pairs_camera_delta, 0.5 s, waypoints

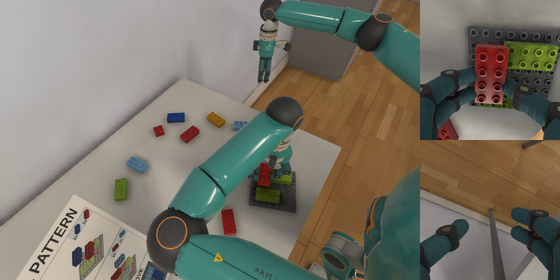R 204 -255 919, 5 65 76, -13 76 -64, 46, tips 0 -32 146, 12 31 147, -12 31 147. L 151 96 653, 2 62 78, 98 14 -14, 25, tips 0 21 145, 12 -21 146, -12 -21 146. Base. Camera 640, -5 -62 -79

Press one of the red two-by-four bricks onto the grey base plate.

R: position x=+0 y=+0 z=+0 grip=+1 thumb thumb_x=+0 thumb_y=+0 thumb_z=+0 index index_x=+0 index_y=+0 index_z=+0 middle middle_x=+0 middle_y=+0 middle_z=+0 | L: position x=+0 y=+10 z=+17 rotation rx=+0.6 ry=+0.2 rz=-0.2 grip=-15 thumb thumb_x=+0 thumb_y=-24 thumb_z=-10 index index_x=+0 index_y=+20 index_z=-7 middle middle_x=+0 middle_y=+20 middle_z=-7
